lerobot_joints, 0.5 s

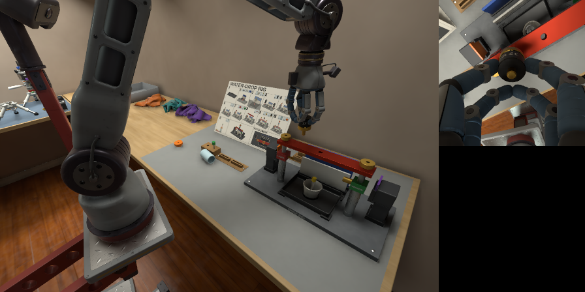R joints 15 21 93 0 65 93, 834 -140 1044, 1 0 -100, -32 -95 0, 28, tips 18 -21 146, 18 22 146, -18 7 141, -18 -5 141. Torso joints 353. Base. Camera 355 -488 1291, 42 75 -52, 85 -52 -6
{"j1.pos": 14.9, "j2.pos": 21.0, "j3.pos": 93.4, "j4.pos": 0.3, "j5.pos": 65.0, "j6.pos": 93.4, "grip.pos": 22, "thumb_x.pos": 18.5, "thumb_y.pos": -21.5, "thumb_z.pos": 146.3, "index_x.pos": 18.4, "index_y.pos": 22.1, "index_z.pos": 146.3, "middle_x.pos": -18.4, "middle_y.pos": 6.7, "middle_z.pos": 141.4, "ring_x.pos": -18.4, "ring_y.pos": -5.2, "ring_z.pos": 140.9, "t1.pos": 353.0, "forward.pos": 0.0, "left.pos": 0.0, "turn_left.pos": 0.0}

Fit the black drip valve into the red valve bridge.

{"j1.pos": 21.2, "j2.pos": 22.4, "j3.pos": 94.2, "j4.pos": 0.2, "j5.pos": 62.8, "j6.pos": 85.7, "grip.pos": 10, "thumb_x.pos": 18.5, "thumb_y.pos": -4.3, "thumb_z.pos": 140.0, "index_x.pos": 18.4, "index_y.pos": -3.6, "index_z.pos": 136.0, "middle_x.pos": -18.4, "middle_y.pos": -1.2, "middle_z.pos": 137.6, "ring_x.pos": -18.4, "ring_y.pos": 1.8, "ring_z.pos": 137.4, "t1.pos": 353.0, "forward.pos": -0.2, "left.pos": 0.1, "turn_left.pos": 0.0}
